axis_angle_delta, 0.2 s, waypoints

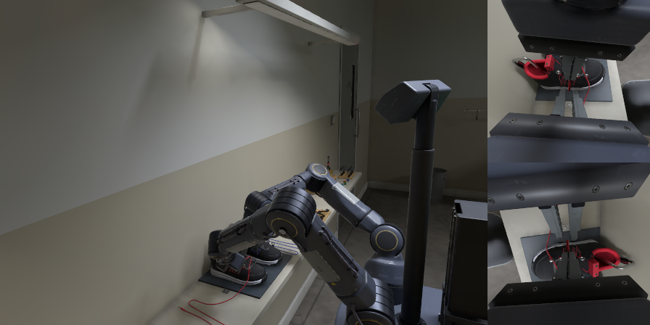R 524 45 122, 35 4 -94, 94 0 35, 2. L 525 95 121, 25 -68 -69, -94 0 -34, 12. Base. Camera -27 975 719, 47 -85 -23, -88 -48 -4

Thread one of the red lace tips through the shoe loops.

right position: 0.0 -0.2 0.0; gripper: 0.0
left position: 0.0 -0.2 -0.1
base: 0.0 0.0 0.0
